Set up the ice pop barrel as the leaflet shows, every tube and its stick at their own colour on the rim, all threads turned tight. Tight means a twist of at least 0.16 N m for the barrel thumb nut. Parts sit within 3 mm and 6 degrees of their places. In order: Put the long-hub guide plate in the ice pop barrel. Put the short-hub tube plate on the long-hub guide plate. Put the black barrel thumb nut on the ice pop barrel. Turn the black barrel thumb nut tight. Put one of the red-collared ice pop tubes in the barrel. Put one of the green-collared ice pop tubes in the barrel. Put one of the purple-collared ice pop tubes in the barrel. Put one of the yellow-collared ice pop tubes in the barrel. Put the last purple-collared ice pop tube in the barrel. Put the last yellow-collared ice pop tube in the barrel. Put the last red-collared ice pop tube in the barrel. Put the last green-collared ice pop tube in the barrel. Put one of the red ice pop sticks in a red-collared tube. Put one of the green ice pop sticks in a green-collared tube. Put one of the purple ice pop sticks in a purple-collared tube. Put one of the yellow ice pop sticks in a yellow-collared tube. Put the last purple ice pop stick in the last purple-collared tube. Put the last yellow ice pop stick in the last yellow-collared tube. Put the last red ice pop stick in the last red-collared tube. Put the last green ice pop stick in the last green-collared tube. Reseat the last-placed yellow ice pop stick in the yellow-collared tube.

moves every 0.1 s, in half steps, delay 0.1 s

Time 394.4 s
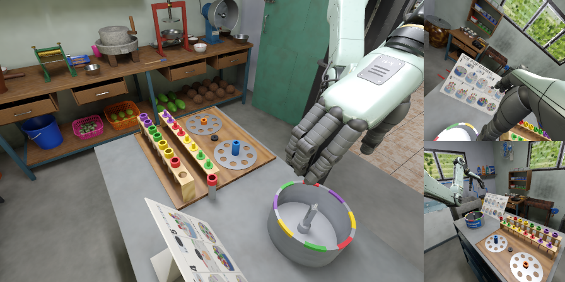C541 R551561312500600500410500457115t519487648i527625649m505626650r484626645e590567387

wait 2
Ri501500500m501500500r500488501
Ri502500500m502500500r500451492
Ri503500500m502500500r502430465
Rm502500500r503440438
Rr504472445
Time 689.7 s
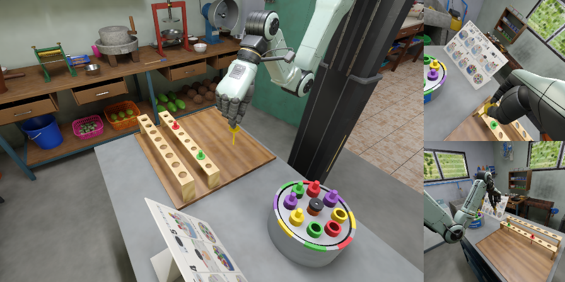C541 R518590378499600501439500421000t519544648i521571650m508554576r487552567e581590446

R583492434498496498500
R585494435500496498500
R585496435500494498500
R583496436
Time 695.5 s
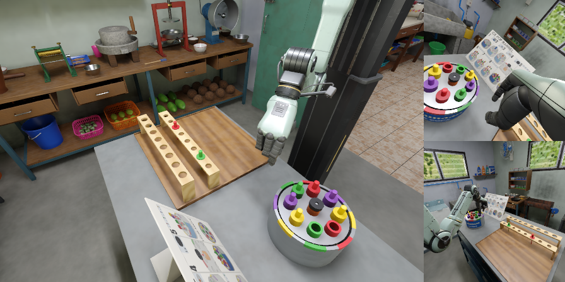C541 R542608363501600496445498417016t519531648i520581650m508552590r487548580e597595453

R419508568
R419508570
R419510570
R419510570502502502500
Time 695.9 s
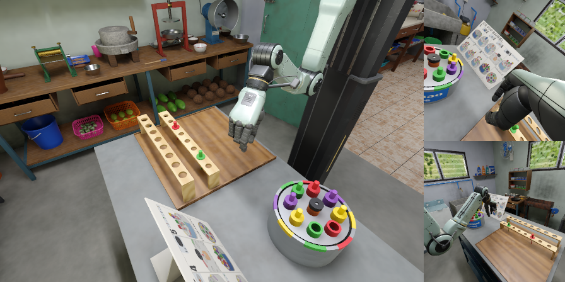C541 R524609379501600497445498417016t519531648i520581650m508552590r487548580e594595456

R419508568
R419508568
R419508568504502500500
R419508570
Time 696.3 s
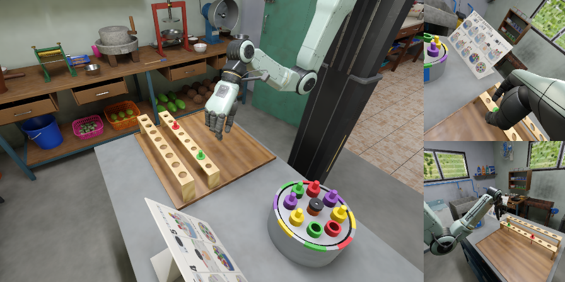C541 R506611395501600497444498417016t519531648i520581650m508552590r487548580e587594457

R419508570
R419508568
R419508568502502502500
R419508570
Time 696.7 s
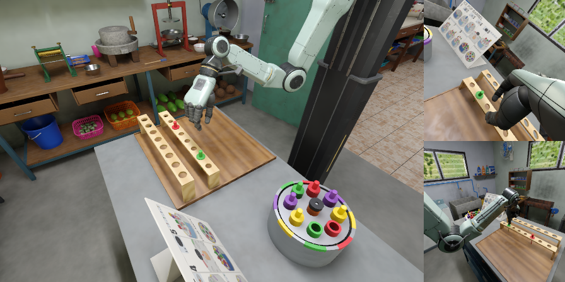C541 R488613411501600498444499417016t519531648i520581650m508552590r487548580e576591459

R421508570
R421510570
R421514566
R434526555502502502500
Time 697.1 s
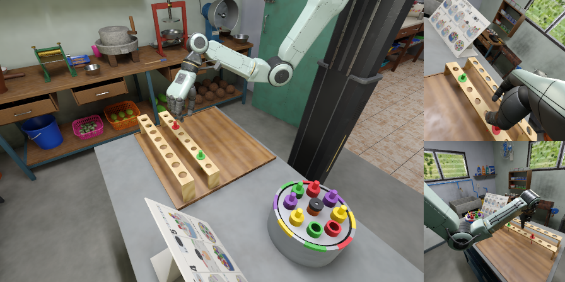C541 R470616427501600499443500418016t519531648i520581650m508552590r487548580e563586463

R451538542
R474536524
R492524507
hold
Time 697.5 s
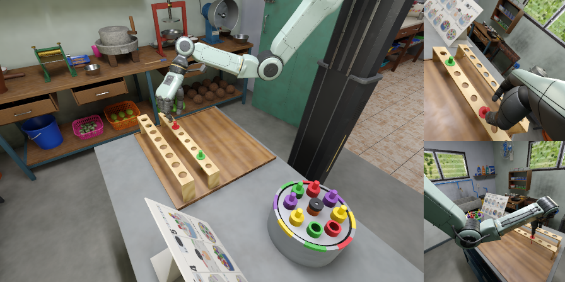C541 R459623437501600499443500418016t519531648i520581650m508552590r487548580e555582466

R502502498
hold
hold
R500514498t500503500i500497500
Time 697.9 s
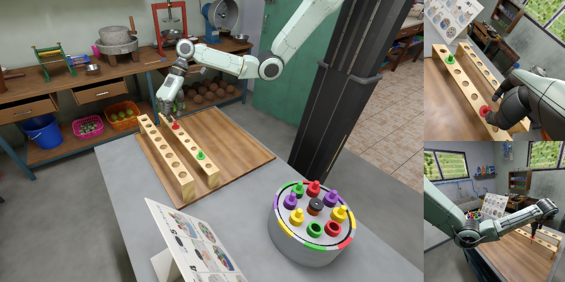C541 R459624437501600500443500418016t519531648i520581650m508552590r487548580e556582466

R502528498t500505500i500495500
R504528500
R502520500500500502500t500504500i500495500
R500514500t500503500i501495500
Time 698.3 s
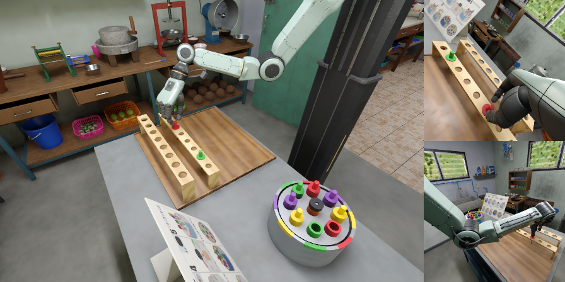C541 R459628436501600500443500418010t519535648i521577650m508552590r487548580e557583466

R500510500t500503500i501495500
Rt500504500i501495500
Rt500504500i500495500
Rt500504500i500495500
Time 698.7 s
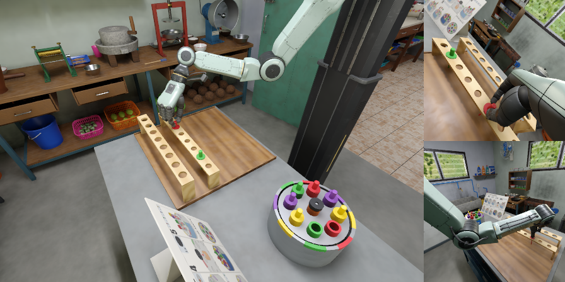C541 R459631436500600500443500418003t519539648i522571650m508552590r487548580e558583466

Rt500501499i500498499
R500498500t500504499i501494498m500500498r500500499
R500484500t501508497i502491496m500499496r500500496
R500462500t501510497i502490497
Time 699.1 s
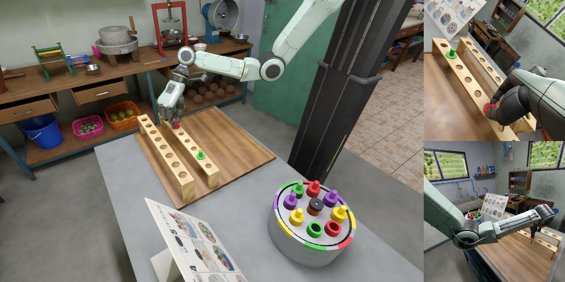C541 R459631436500600500443500418002t519540649i521569650m508552589r487548580e558583466

R500432500t501511497m500500496r500500496
R502408498m500500496r500500497
R513402487500498500500t501509498m500500496r500500497
R526406472500496498500m500500496r500500497
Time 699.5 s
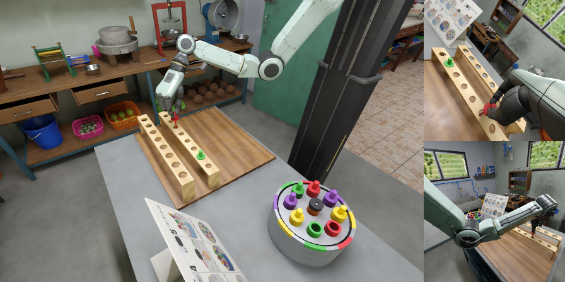C541 R459617436499600500443500418000t519542648i522569650m508552584r487549574e556582466

R545424455500494498500m500500496r500501497
R561442437500494498500
R571458429500494498500m500500497r500501497
R575466424500492498500
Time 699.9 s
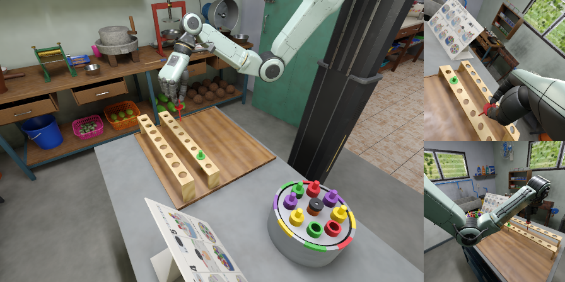C541 R468600427499600500445500416000t519541648i522568650m508552579r487549571e557583462

R577474424500492498500m500501498r500501498
R577478424500492498500
R577484424500490498500t502509497m500502498r500502499
R577486424500490498500
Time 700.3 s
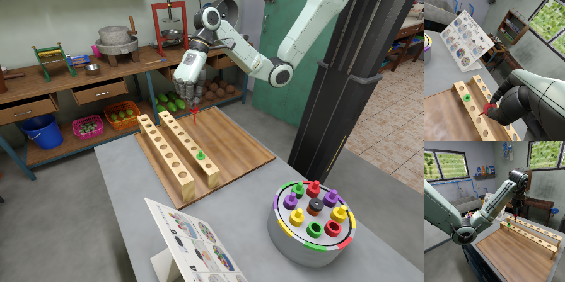C541 R485593410499600500450500413000t519541648i522568650m508553577r487550568e564586456

R578488422500492498500
R576490422498492498500
R577492424498492498500
R577494426500492498500
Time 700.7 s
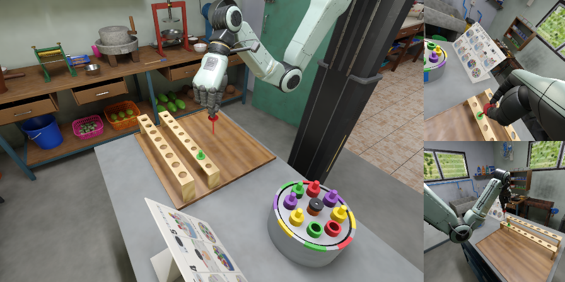C541 R502590393499600500456500410001t519541648i522569650m508554576r487552568e571588450

R577492424500492498500
R577494424498492500500
R577496424498492500500
R579494424500492498500
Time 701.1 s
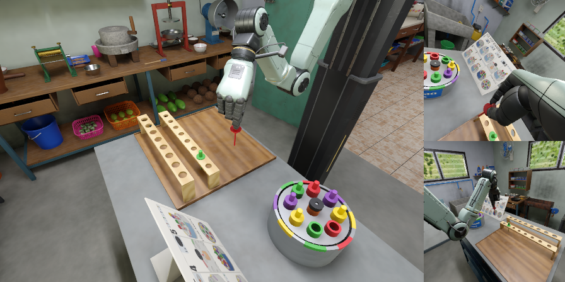C541 R519589376499600501461500408001t519541648i522569650m508554576r487552568e577589444

R577494424500492498500
R577496424498492500500
R577498424498492500500
R577498426498492498500
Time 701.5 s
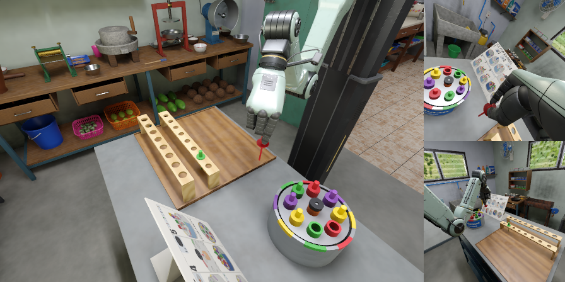C541 R536588358500600501466501406001t519541648i522569650m508554576r487552568e582588437

R577500426498492498500
R577502426498492500500
R577506424498492500500
R577510424498492500500
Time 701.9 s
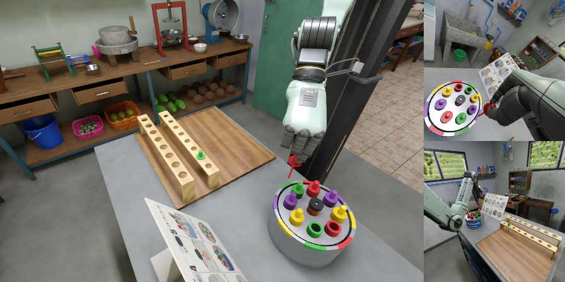C541 R553588341500600501472501404001t519541648i522569650m508554576r487552568e587587429

R575516426500492500500
R573520428498492500500t503509498
R562534439498494498500
R547544454498496498500
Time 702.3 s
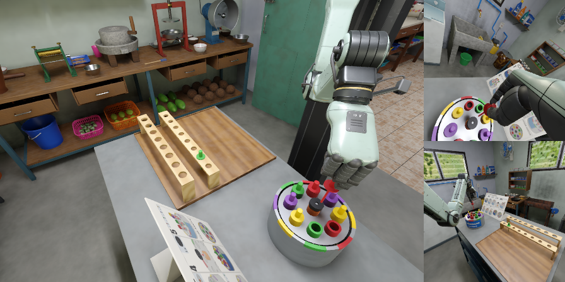C541 R569591324499600501478501402001t520541648i522569650m508554576r487552568e592584421

R524538476
R508526493
hold
R498504502
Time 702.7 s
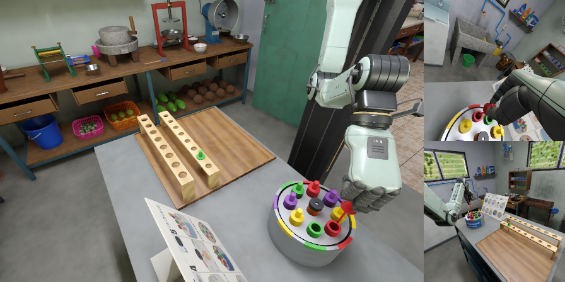C541 R576599317500600501480501402001t520541648i522569650m508554576r487552568e595584420

hold
hold
hold
hold
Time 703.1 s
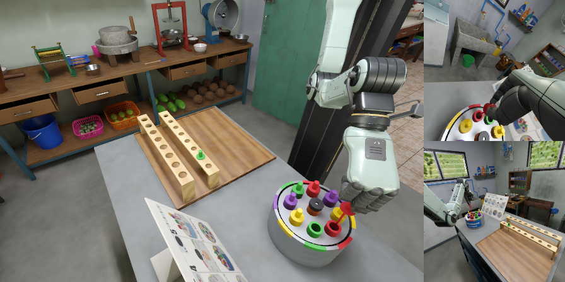C541 R576600317500600500480500402001t520541648i522569650m508554576r487552568e595584421

hold
R496510498498500500500
R494526496496500500500
R496548498
R500564500
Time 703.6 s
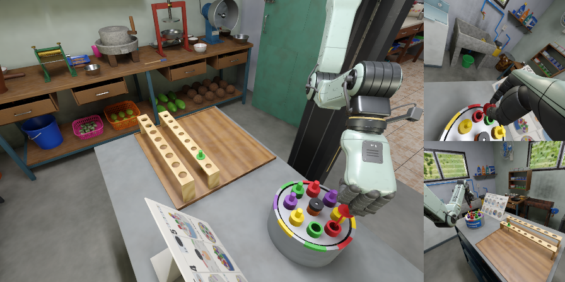C541 R575603317500600499480499402001t520541648i522569650m508554576r487552568e596585422

R500562502
R500550502
R500536500
R500524500
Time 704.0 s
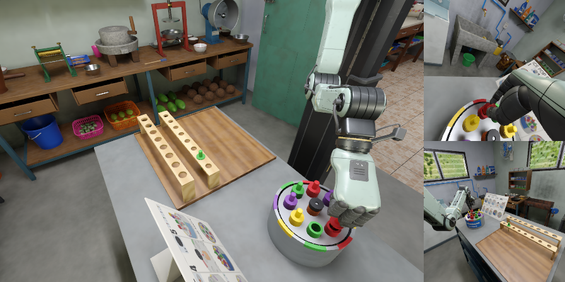C541 R575615317500600499480499402001t520541648i522569650m508554576r487552568e597587427

R500512500
R500504502
hold
hold
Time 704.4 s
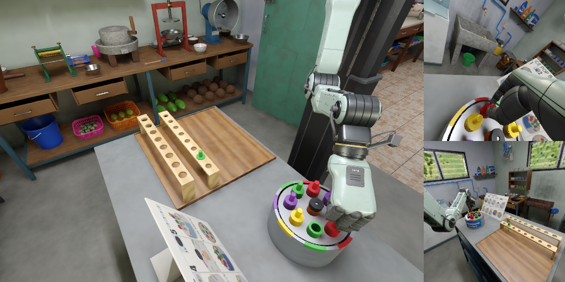C541 R575619317500600498480498402001t520541648i522569650m508554576r487552568e597588428

R500500500500502500500t501507498i501493498
R500500500500504500500t500502499i500498499
Rt500499500i500501500
hold
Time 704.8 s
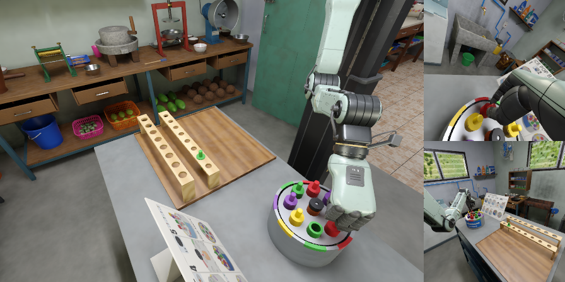C541 R575619317500600498478498402002t520541648i522569650m508554576r487552568e597588428

Rt500499500i500501500
hold
Rt501497500i500503500
Rt500494500i499508500m500498503r500498503
Rt499492500i498510500m500499505r500499506
Rm500499509r500499506
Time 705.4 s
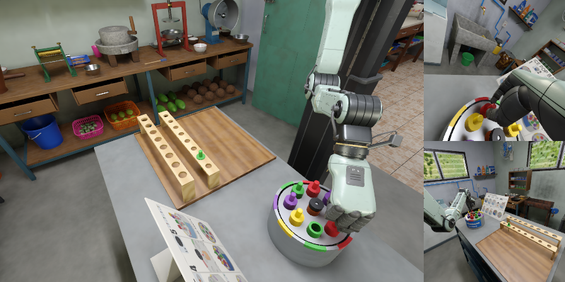C541 R575619317500600498478498402007t521537648i522573650m508554576r487551568e597588428

Rt500497500m500501506r500499507
R500496500m500500503r500499505
R500482500m500500503r500498505
R498462502m500500503
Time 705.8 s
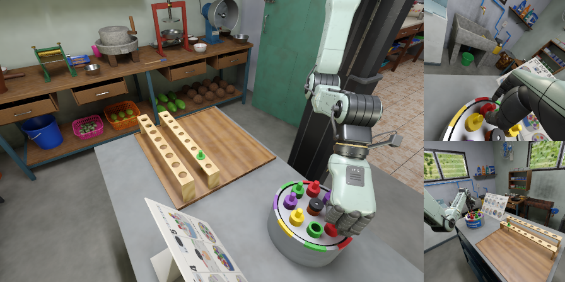C541 R575619317500600498478498402017t520531648i520581650m508553584r487550577e597588428

R491438509
R477428520500502500500m500500503
R451450540500506500500
R428482558502508500500m500500502
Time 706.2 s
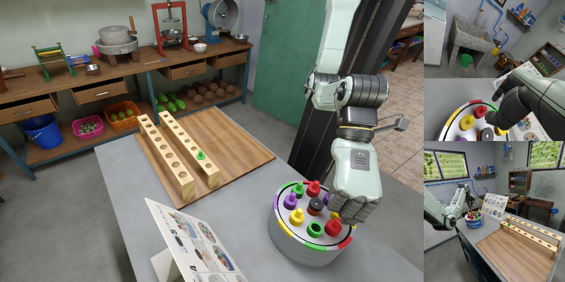C541 R573607319500600498478498403017t520531648i520581650m508553587r487548580e596587426

R419502566502510500500
R417510568502510500500m500500501
R419514566502508500500
R419516566502510500500
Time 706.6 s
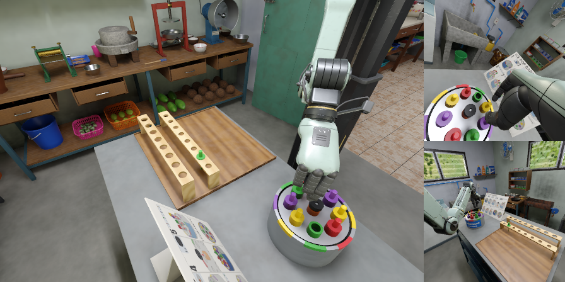C541 R556605333500600498471498404017t520531648i520581650m508553589r487548580e592589434

R419514566502510500500
R421512566502508500500
R419512566502510500500
R419514566502510502500
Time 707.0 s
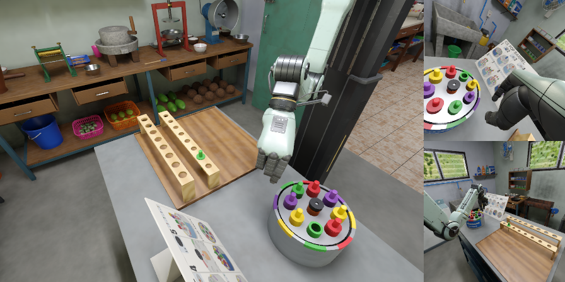C541 R538608348500600499465499406017t520531648i520581650m508552589r487548580e589591441

R421514566502510502500
R421512566500510500500
R421512566500508500500
R419514566502508502500
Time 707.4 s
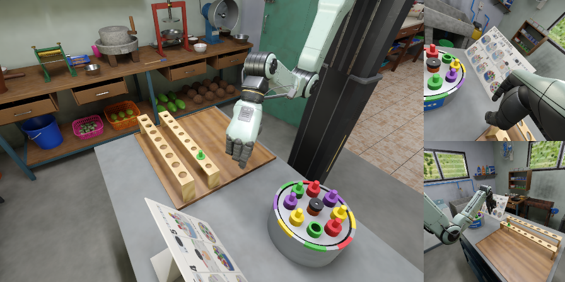C541 R521611363501600499458499409017t520531648i520581650m508552589r487548580e585592447

R419514566502510502500
R419514566502510500500
R421514564502510500500
R424518562502510502500
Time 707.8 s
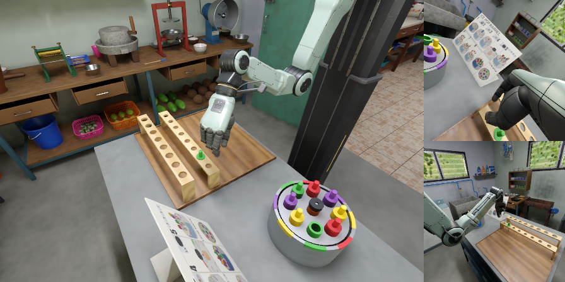C541 R503614379501600499452500412017t520531648i520581650m508552589r487548580e580591450

R438532551500508502500
R455542537
R477536520502502502500
R494522504
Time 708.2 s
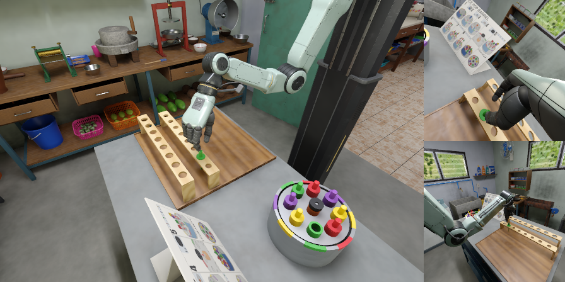C541 R489621390501600499447500415017t520531648i520581650m508552589r487548580e575590452

R502510500
hold
R502500500
hold
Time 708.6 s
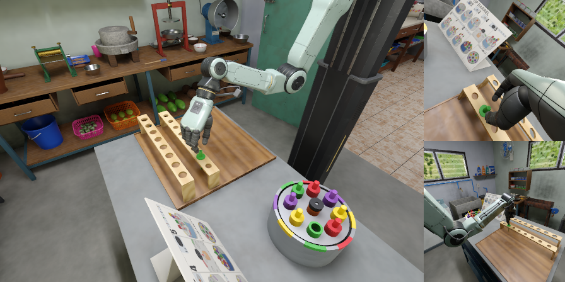C541 R488624391500600500447500415017t520531648i520581650m508552589r487548580e575590453

R500504498t499501500i500497500
R500516498t499504500i500494500
R502526498i501494500
R502526500t500504500i501493500
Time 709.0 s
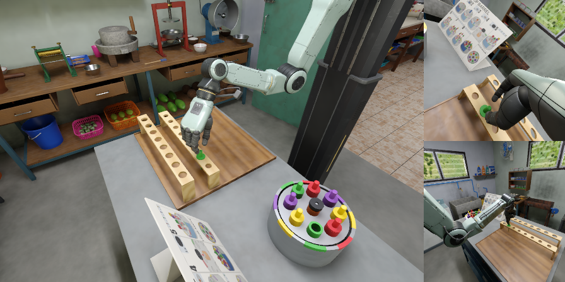C541 R488626391500600500447500415014t519532648i520579651m508552589r487548580e576590453

R500520500t501504500i501494500
R500512500t500503500i500494500
R500506500t500504500i500494500
R500504500t500504500i501494500
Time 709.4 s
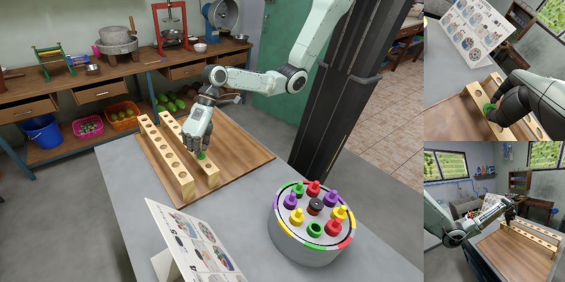C541 R488630391500600500447500415005t520537648i521571651m508553589r487548580e577591453

Rt500504500i501496500
Rt500501500i501495499
Rt500504499i501491497m500500498r500500499
R500498502t501508497i502488495m500499496r500500496
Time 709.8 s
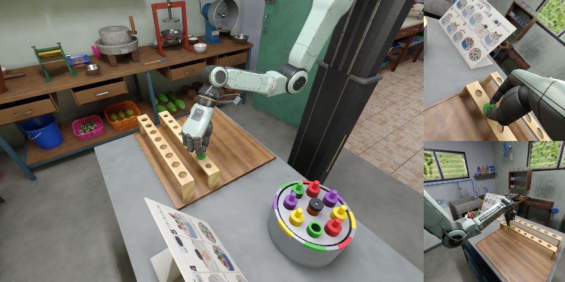C541 R488631391500600500447500415002t520540649i522569652m508553589r487548580e577591453

R500484502t501510497i502488496
R500464500m500500496r500500496
R500436500i501490497m500500496r500500497
R502414498m500500496r500500497
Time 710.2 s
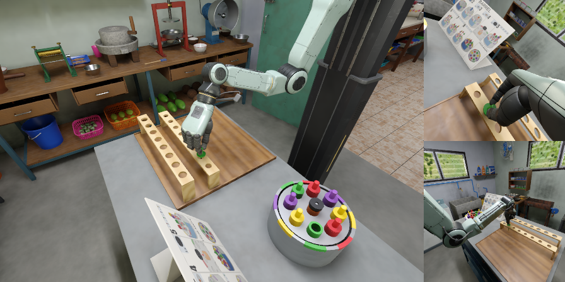C541 R488627391500600500447500416001t519539648i522567651m508552585r487548575e576590453

R508404493m500500496r500501497
R517408483m500500496r500501497
R537430461
R558452442500502498500t502510497m500500497r500501497
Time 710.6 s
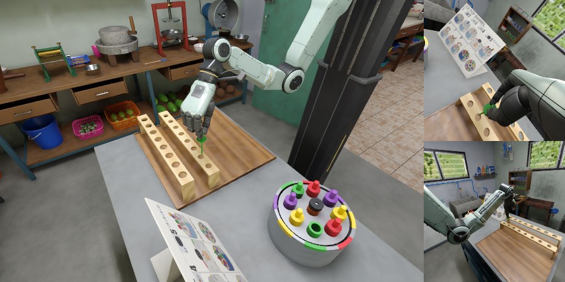C541 R490607389499600500446500416001t519539648i522566651m508552580r487549572e572588450

R569466433
R573474430m500501498r500501498
R573478430
R571482432500502500500m500502499r500502499
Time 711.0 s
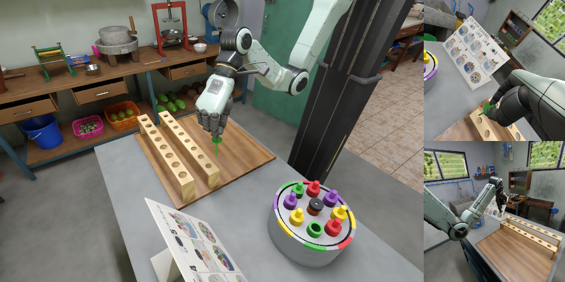C541 R504599375500600500446500416001t519540648i522567651m508552577r487550569e575588444

R571484432
R573484430
R573482428
R571482430500500498500
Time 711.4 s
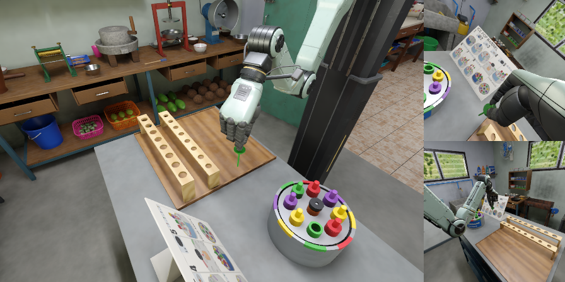C541 R520595359500600500445500417002t519540648i522567651m508554576r487552568e580588438

R571484432
R573484430500502500500
R573482430
R573484430
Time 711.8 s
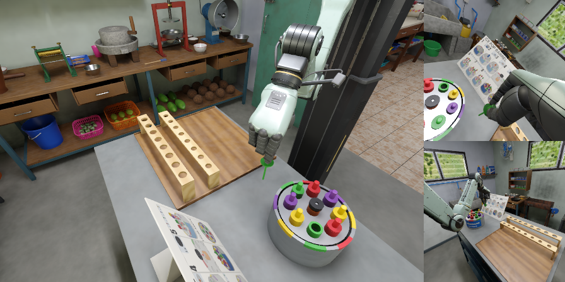C541 R536591343500600501444500417002t519540648i522567651m508554576r487552568e584586429

R573488430498500498500
R573496432
R571506432
R565520437498502500500
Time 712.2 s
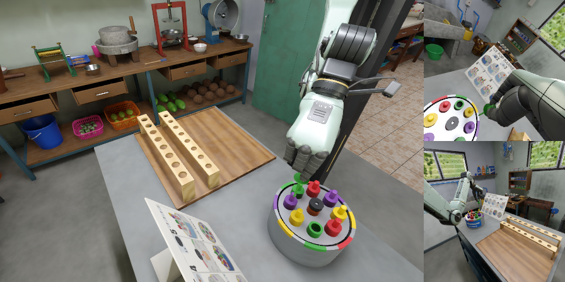C541 R552589328500600500443501418002t519540648i522567651m508554576r487552568e589583419

R549540452
R532552470
R513542489
R502524500
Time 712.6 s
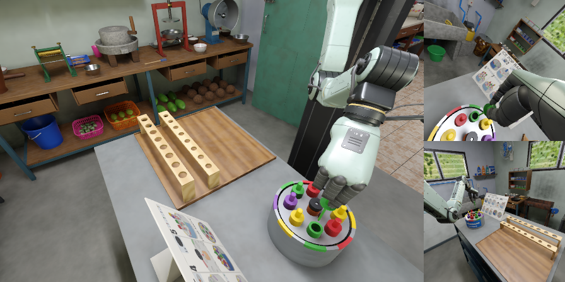C541 R564596316500600500443500418002t519540648i522567651m508554576r487552568e595582416

R498510502
hold
hold
hold
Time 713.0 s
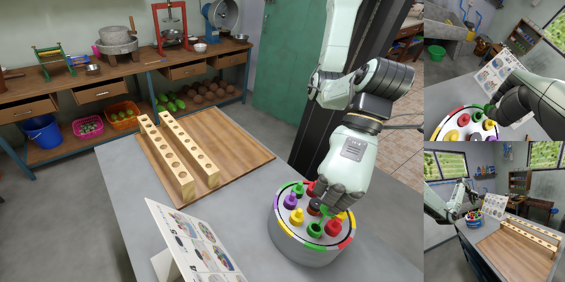C541 R564600316500600500443500418002t519540648i522567651m508554576r487552568e595583417

hold
hold
hold
R498512498502500502500
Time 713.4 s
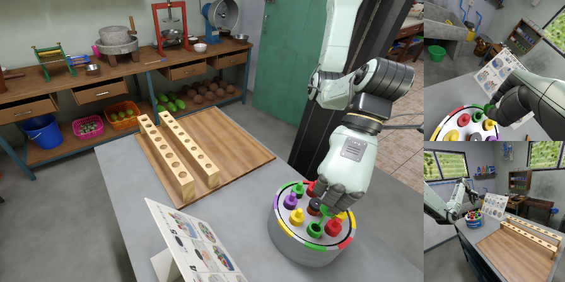C541 R564600316500600500443500418002t519540648i522567651m508554576r487552568e595583418

R496528496
R498548496502500500500
R498564500
R498562502
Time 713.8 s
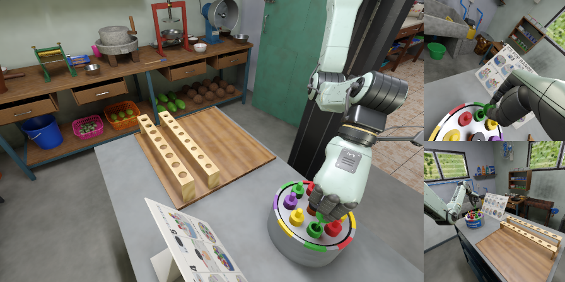C541 R563608315500600501443501418002t519540648i522567651m508554576r487552568e595583418

R500550502
R500536500
R500524500
R500512502
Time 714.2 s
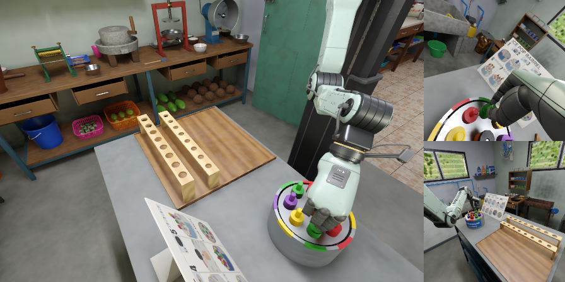C541 R563618316500600501443501418002t519540648i522567651m508554576r487552568e596585422

Rt503510497
R500500500
hold
Rt502507498i501493497
